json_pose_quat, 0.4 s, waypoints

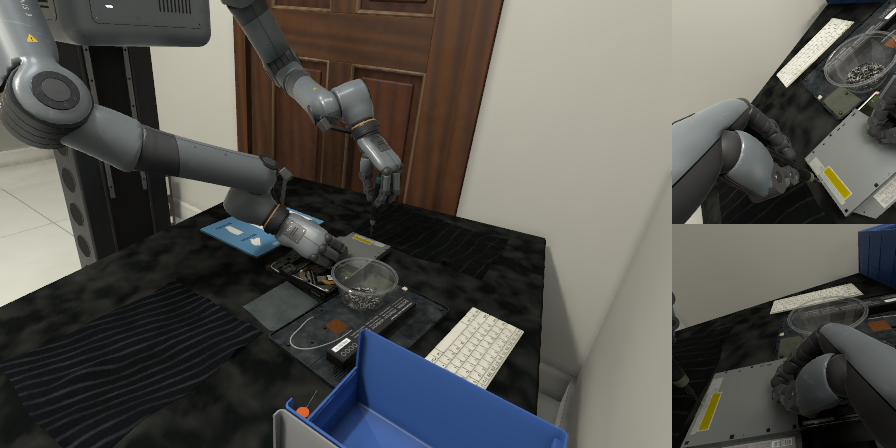R 470 158 533, 25 74 -63, 95 -32 1, 0, tips 17 42 123, 24 54 125, 6 44 71, -13 41 63. L 483 271 625, -2 7 -100, -99 14 3, 8, tips 17 -34 123, 25 -58 124, 6 -59 124, -14 -43 56. Base. Camera 882 -468 960, -50 74 -44, 81 59 7
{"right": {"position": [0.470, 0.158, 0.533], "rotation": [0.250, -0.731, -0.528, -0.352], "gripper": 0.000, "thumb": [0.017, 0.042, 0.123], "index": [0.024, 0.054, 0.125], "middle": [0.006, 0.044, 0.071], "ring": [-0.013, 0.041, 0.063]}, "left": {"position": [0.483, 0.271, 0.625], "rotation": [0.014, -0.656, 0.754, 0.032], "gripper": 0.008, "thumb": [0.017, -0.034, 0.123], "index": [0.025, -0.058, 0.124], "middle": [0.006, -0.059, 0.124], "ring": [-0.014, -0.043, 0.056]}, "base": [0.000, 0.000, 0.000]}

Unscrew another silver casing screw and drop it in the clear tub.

{"right": {"position": [0.471, 0.158, 0.532], "rotation": [0.250, -0.732, -0.528, -0.352], "thumb": [0.016, 0.043, 0.122], "index": [0.024, 0.052, 0.124], "middle": [0.006, 0.044, 0.072]}, "left": {"position": [0.485, 0.271, 0.628], "rotation": [0.007, -0.337, 0.941, 0.009], "gripper": 0.000, "thumb": [0.022, -0.069, 0.106], "index": [0.023, -0.040, 0.116], "middle": [0.006, -0.039, 0.112], "ring": [-0.013, -0.042, 0.057]}}
